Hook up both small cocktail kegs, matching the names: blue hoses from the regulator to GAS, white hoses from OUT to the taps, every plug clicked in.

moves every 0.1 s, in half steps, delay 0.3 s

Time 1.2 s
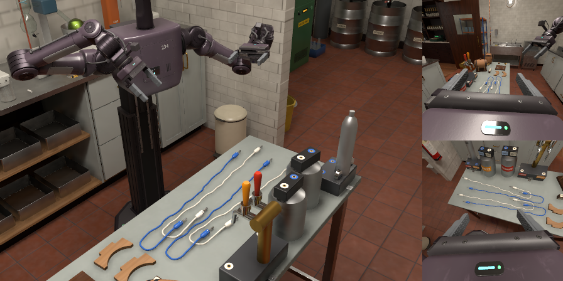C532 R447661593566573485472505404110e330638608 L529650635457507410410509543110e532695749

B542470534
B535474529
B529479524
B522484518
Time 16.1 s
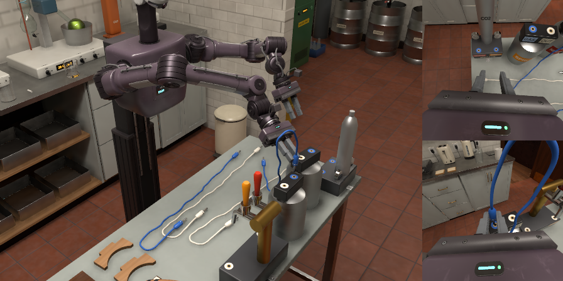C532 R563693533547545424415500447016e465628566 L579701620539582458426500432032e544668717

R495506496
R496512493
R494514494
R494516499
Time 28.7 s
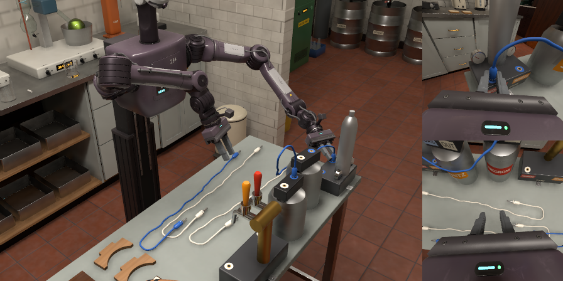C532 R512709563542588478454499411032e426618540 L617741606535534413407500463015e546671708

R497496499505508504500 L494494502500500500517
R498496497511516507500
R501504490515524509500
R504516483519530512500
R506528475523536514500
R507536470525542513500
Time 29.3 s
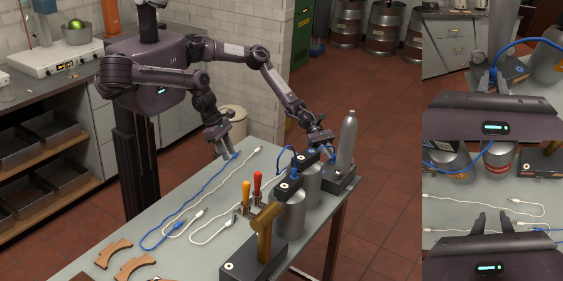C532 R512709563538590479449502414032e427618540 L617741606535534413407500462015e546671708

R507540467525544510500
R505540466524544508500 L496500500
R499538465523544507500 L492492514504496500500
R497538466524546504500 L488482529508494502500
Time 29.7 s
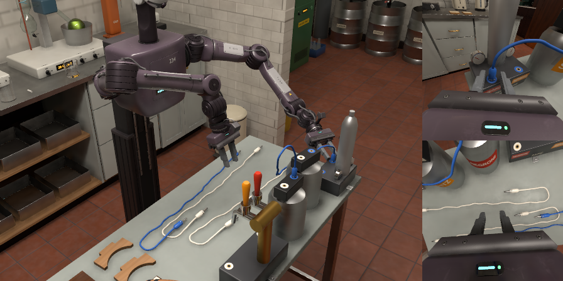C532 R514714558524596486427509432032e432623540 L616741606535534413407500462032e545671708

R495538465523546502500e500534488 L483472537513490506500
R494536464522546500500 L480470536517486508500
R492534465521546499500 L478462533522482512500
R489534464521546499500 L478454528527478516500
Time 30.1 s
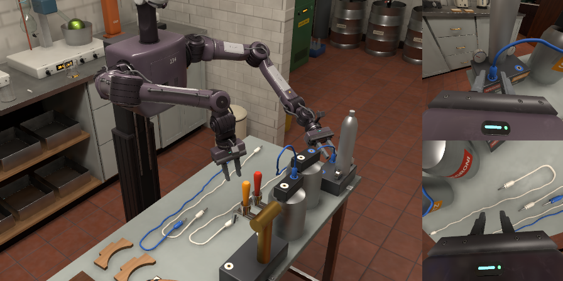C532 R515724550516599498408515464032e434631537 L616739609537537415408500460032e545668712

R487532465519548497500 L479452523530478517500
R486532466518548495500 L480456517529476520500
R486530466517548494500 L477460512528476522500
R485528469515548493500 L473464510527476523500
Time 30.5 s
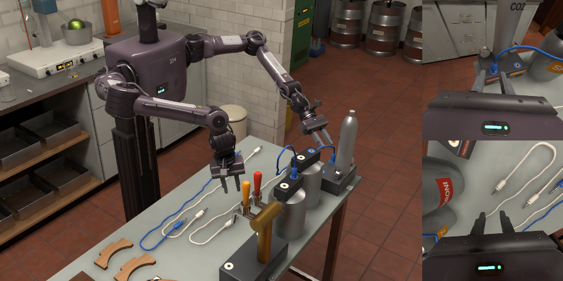C532 R514732542517598509402517502032e430639533 L612731616544554428415500448032e542658723

R486528474515546493500 L469472510526476522500
R486526478513542494500 L464482511523476521500
R490522485508536495500e481518496 L464494511517480520500
R495520492507530496500 L464506511513484517500
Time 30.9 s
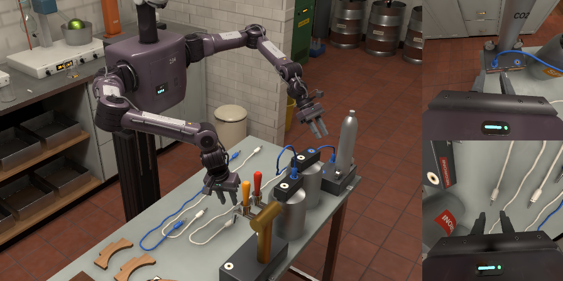C532 R511739535526596513410518540032e422647530 L607723620545574450425500433032e543651721

R498514497505522497500 L470510509509490511500e507490477
R498512501502514496500 L478510507504494507500e505492482
R498506501501506497500 L488506503
R497500499500502500500 L496502500501500502500
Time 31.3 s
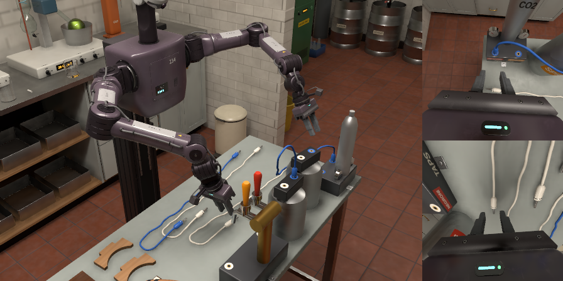C532 R509745531533594512427517566032e416652528 L599721623540586467436500423032e546647714

hold
hold
R498500501
hold
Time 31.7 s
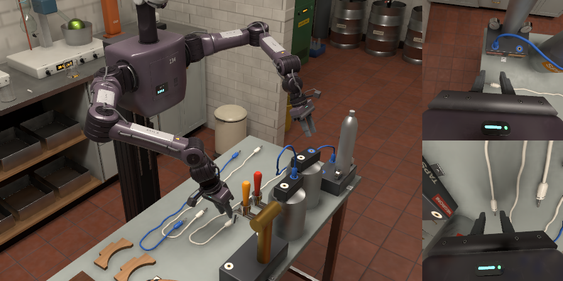C532 R509746530535593511431517571032e414653528 L597723623538588470438500421032e546646713

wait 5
R498510501
R501522502502498499500
R502534503502496499500
R504536502
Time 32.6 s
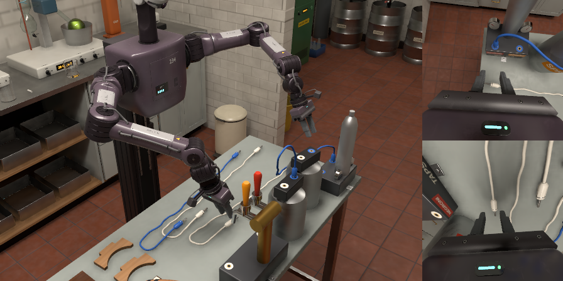C532 R509747530535593511431517571032e415653528 L597723623537588470438500421032e546646713

R502534503
R503524501499500498468 L497498502
R501514502
R499506503
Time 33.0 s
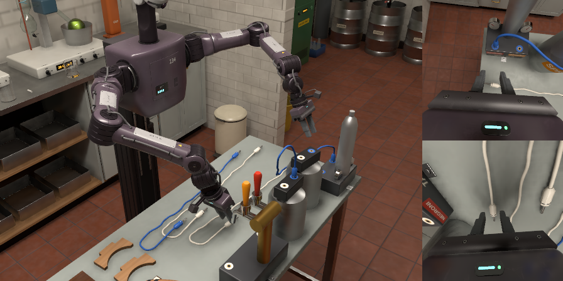C532 R510754531535593513430517569032e417657528 L597723623537588470438500421032e546646713

hold
hold
hold
hold
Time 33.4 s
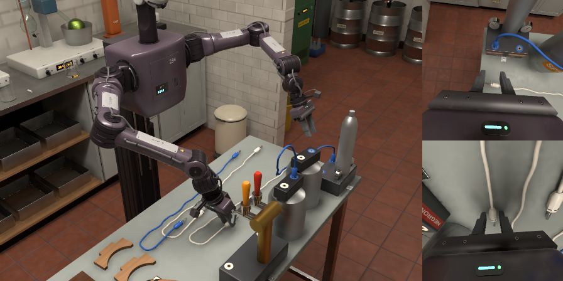C532 R511758531536593512430518569021e418659529 L597723623537588470438500421032e546646713

hold
R496484498493494500500
R491470494483488499500
R482462490475486497500
R471462485469484496500
R459462476461480494500e459472495
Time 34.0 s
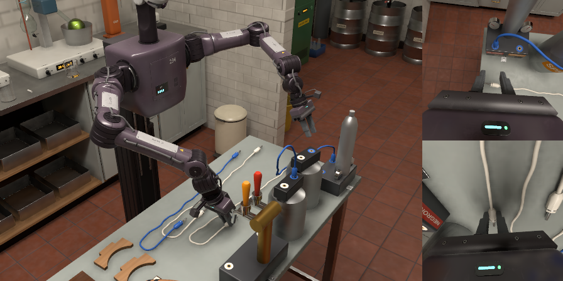C532 R510757531535593511429519568016e418658529 L597723623537588471438500421032e546646713

R448464467454476491500e438476496
R440470458453476490500e428484498
R437474450453478490500
R441474438451480491500
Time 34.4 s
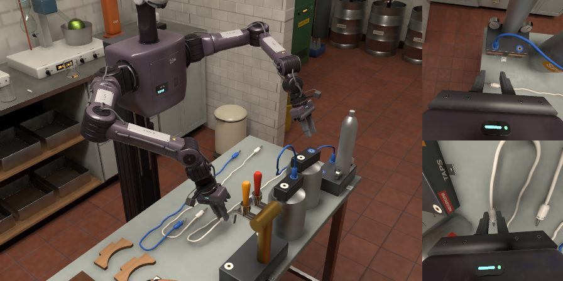C532 R505748527538592493422536551016e410652527 L597723623537588470438500421032e546646713

R449474428451482493500e419520514
R469474418450484499500
R488472410448486507500
R513468409448488514500
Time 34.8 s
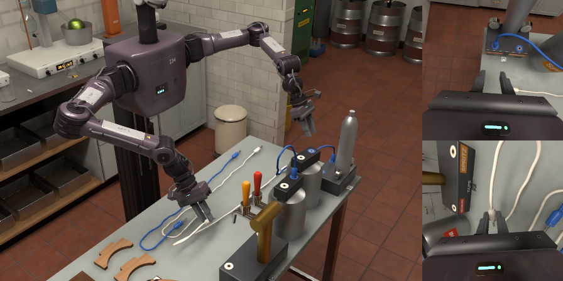C532 R491742516547582468419555520016e391651529 L597723623537588470438500421032e546647713

R534466415450490518500
R545468422452492521500e567504486
R552470429451492524500e580506487
R556476439454492525500e592500491
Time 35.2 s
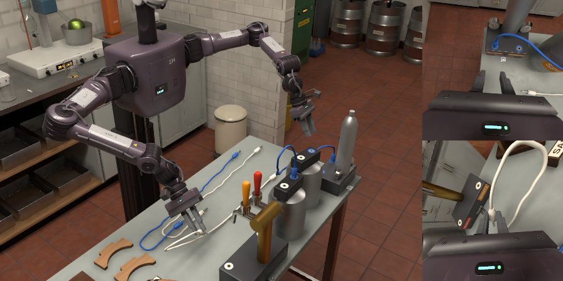C532 R488736496549567444415552489016e385653530 L596723623538588471438500421032e546647713

R555480449456492523500e593496500
R546486461462492522500
R533494474470492519500e560508502
R520500483478494514500e540514503
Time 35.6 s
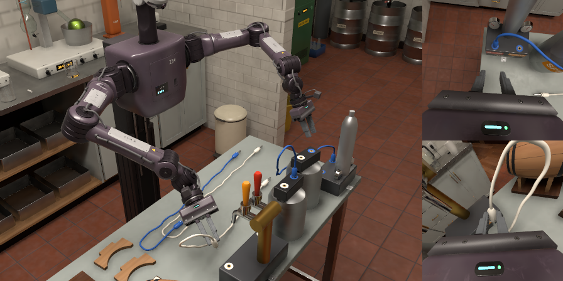C532 R500730479542552425409528468016e401653527 L597723623537588471438500421032e546647713

R510504489484496508500e529514501
R504504495489498505500e519514500
R501502497495498503500
Re501512502
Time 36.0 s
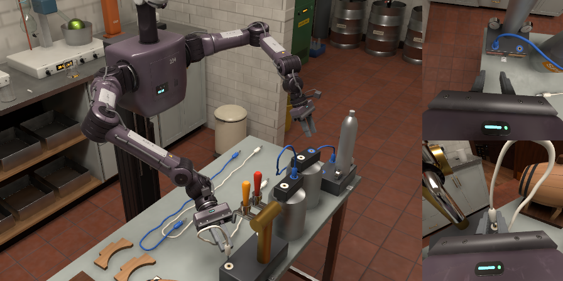C532 R508729472539539417409505459016e414653528 L597723623537588470438500421032e546646713

R498498501498500501500
hold
hold
hold
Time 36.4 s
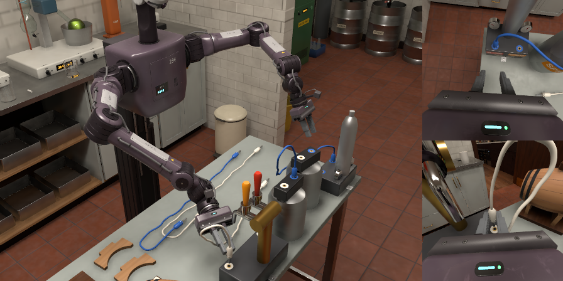C532 R509730471540535415409500458016e415655528 L597723623537588470438500421032e546646713

R497504502
R495510503
R494516502499500498500
R497518502
R498520501
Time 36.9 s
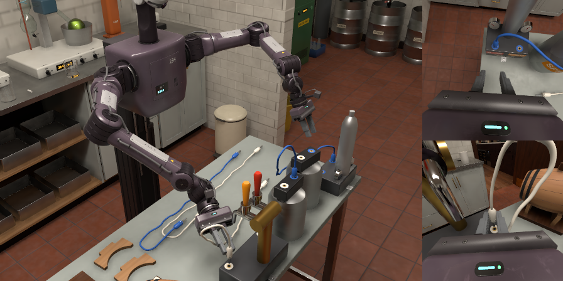C532 R509730471539535415409500458016e415656528 L597723623537588470438500421032e546646713

R498522501
R497530502
R497542502
R497558502e514538508
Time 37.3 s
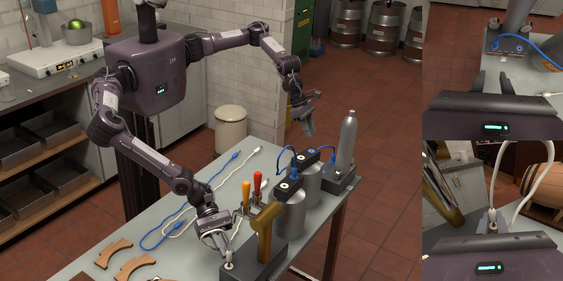C532 R508735471540534415409500458016e417658528 L597723623537588471438500421032e546646713

R496562500e507544507
R496570500
R496574500
hold
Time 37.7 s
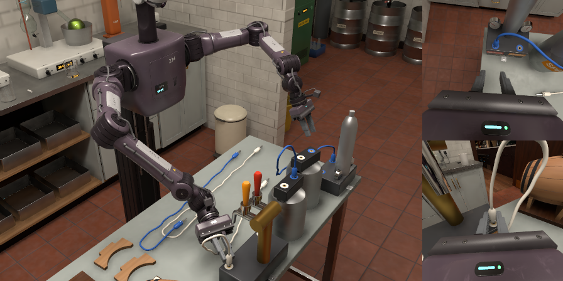C532 R509738471539530413409502459016e420662529 L596723624538588470438500421032e546646713

R495552503
R495538503
R495526503
R497510502
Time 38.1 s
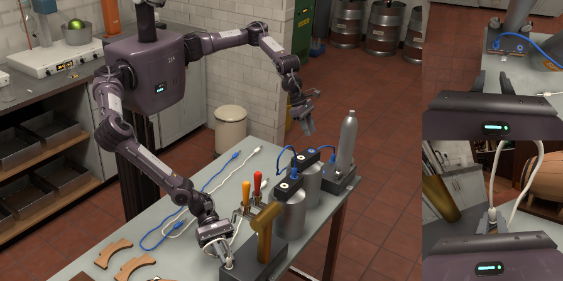C532 R509741471539528412409501460016e422665530 L596723624538588470438500421032e546646712

R497496502
R497492502
hold
hold
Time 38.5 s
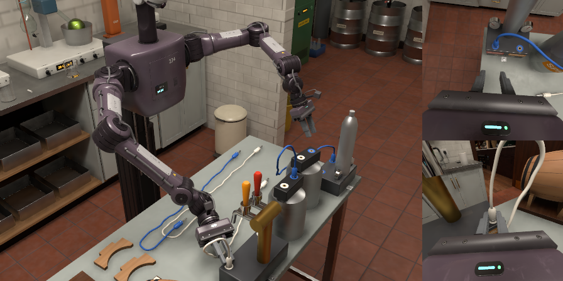C532 R509741471539531413409501459016e420664529 L597724623537588471438500421032e546647712

hold
R497496502500500500500
hold
hold
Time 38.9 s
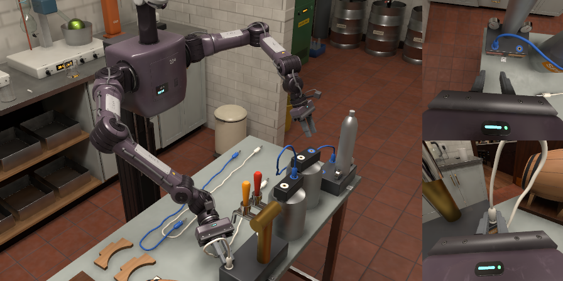C532 R509741471539534415409500458016e418663529 L597723623537588471438500421032e546646713

hold
R497496502500500500517 L491494494501510502500
L481492486502522503500
L467500471503530505500
L449510457504538507500
R498500504500500500500 L432522441510544508500
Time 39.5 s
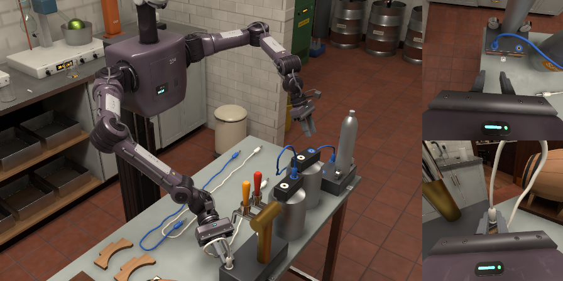C532 R509741471539534415409500458016e418663529 L596723623536588470436500423032e546646713

R498502501 L418532431514548508500
L413536430519548507500
R495500503 L413534437522548505500e507492403
R488494519503498501500 L414532443523548502500e500490396
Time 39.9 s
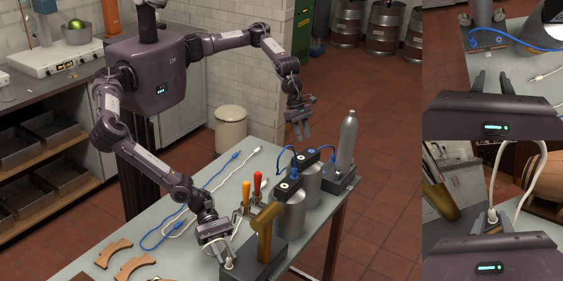C532 R508740471539534414409500458033e418663529 L586725613522591465417499444032e547646707

R479486534506496501500 L417530448525546498500e492494391
R473478550509494504500 L423528454527544497500e483494388
R467474559516490506500 L430526461529544493500
R464464556524486511500 L439522468529542489500
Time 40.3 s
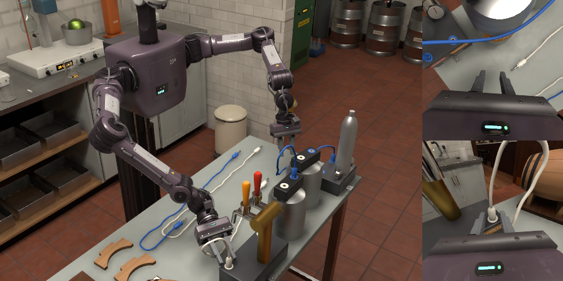C532 R507741472540535415409500458033e416662529 L567733599507597476402502479032e549645687

R463456547532480517500 L445522473528540485500
R461456536537478521500 L458522482527538483500
R459462533538480526500 L471520488524534482500
R456470535535482530500 L484518494520528483500
